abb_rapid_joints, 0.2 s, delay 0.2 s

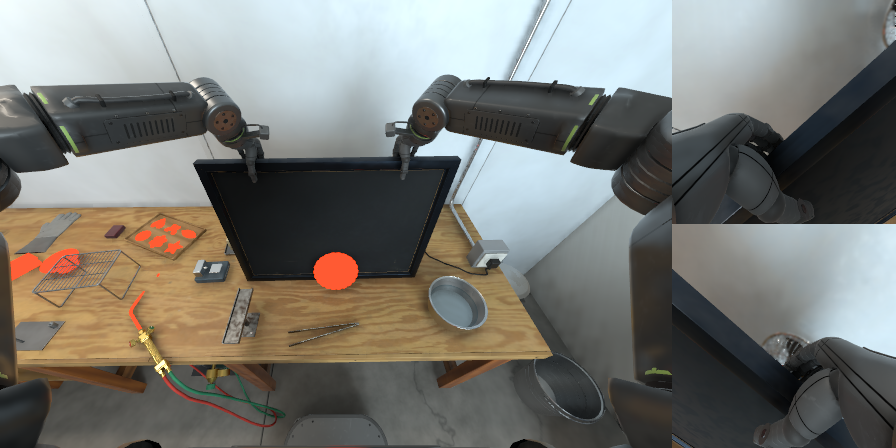R joints 114 33 -114 80 87 -59 49, 648 -166 1251, -6 0 -100, 100 2 -6, 56, tips 13 5 104, 17 74 105, 3 74 105, -10 74 102, -23 76 91. L joints 118 37 -120 84 88 -57 50, 638 203 1249, -7 1 -100, -100 -2 7, 56, tips 13 -5 104, 18 -73 106, 3 -74 105, -10 -74 102, -23 -76 91. Torso joints 898. Base. Head 0 46. Camera 137 0 1570, 69 0 -72, 0 -100 0
T_ROB_R: MoveAbsJ [114.1,33.0,-114.5,80.5,86.9,-59.0,48.9], vmax, fine, tool0;
T_ROB_R: g_MoveTo 56.5;
T_ROB_R: Set_thumb [12.7,4.7,104.4];
T_ROB_R: Set_index [17.4,73.7,105.4];
T_ROB_R: Set_middle [3.1,73.8,105.0];
T_ROB_R: Set_ring [-10.2,74.2,102.2];
T_ROB_R: Set_little [-23.1,75.7,91.5];
T_ROB_L: MoveAbsJ [118.0,37.0,-119.9,84.0,87.8,-57.3,49.9], vmax, fine, tool0;
T_ROB_L: g_MoveTo 55.6;
T_ROB_L: Set_thumb [12.5,-5.5,104.5];
T_ROB_L: Set_index [17.6,-73.3,105.6];
T_ROB_L: Set_middle [3.5,-73.9,105.3];
T_ROB_L: Set_ring [-10.4,-74.0,102.2];
T_ROB_L: Set_little [-23.4,-75.6,91.4];
Set_torso [898.4];
Set_base [0.0,0.0,0.0];
Set_head [0.0,45.8];

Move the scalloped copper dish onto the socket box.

T_ROB_R: MoveAbsJ [113.5,33.3,-114.7,81.2,85.9,-58.4,49.7], vmax, fine, tool0;
T_ROB_R: g_MoveTo 56.4;
T_ROB_R: Set_thumb [12.7,4.9,104.4];
T_ROB_R: Set_index [17.4,73.5,105.3];
T_ROB_R: Set_middle [3.1,73.6,105.0];
T_ROB_R: Set_ring [-10.2,73.7,102.0];
T_ROB_R: Set_little [-22.9,75.8,91.6];
T_ROB_L: MoveAbsJ [117.3,37.3,-120.2,84.8,86.8,-56.6,50.8], vmax, fine, tool0;
T_ROB_L: g_MoveTo 56.0;
T_ROB_L: Set_thumb [12.1,-4.7,104.4];
T_ROB_L: Set_index [17.6,-73.2,105.6];
T_ROB_L: Set_middle [3.4,-73.4,105.3];
T_ROB_L: Set_ring [-10.4,-74.3,102.2];
T_ROB_L: Set_little [-22.7,-75.5,91.9];
Set_base [0.0,0.1,0.0];
Set_head [-0.2,45.8];
